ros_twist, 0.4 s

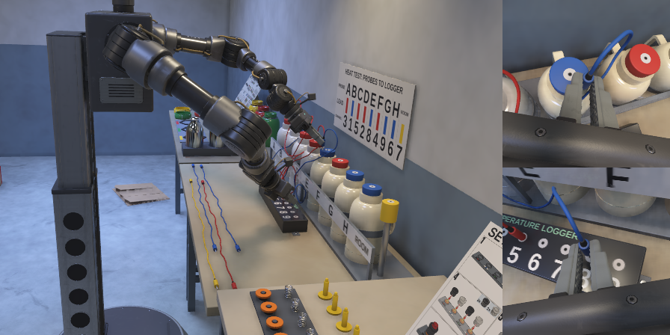R 584 -118 852, 66 35 -66, 46 -89 -1, 10. L 710 -9 1029, 68 -34 -65, -44 -90 1, 10. Base. Camera 118 -1598 1460, 20 93 -31, 98 -20 5

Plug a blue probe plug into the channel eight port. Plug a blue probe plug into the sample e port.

right_twist: {linear: {x: 0.000, y: 0.000, z: 0.000}, angular: {x: 0.00, y: 0.00, z: 0.00}}
right_gripper: {position: 0.000}
left_twist: {linear: {x: 0.015, y: 0.008, z: 0.005}, angular: {x: 0.00, y: 0.00, z: 0.00}}
left_gripper: {position: 0.000}
cmd_vel: {linear: {x: 0.000, y: 0.000}, angular: {z: 0.000}}
